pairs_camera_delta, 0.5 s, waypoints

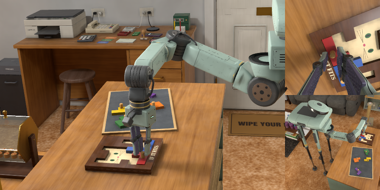R 1 173 1500, 5 93 36, -84 -15 52, 21. Base. Camera 757, -6 -93 -36

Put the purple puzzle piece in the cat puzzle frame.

position x=+1 y=-68 z=+69 rotation rx=-0.1 ry=-5.9 rz=-2.6 grip=+13 | base forward=+0 left=+0 turn_left=+0.0
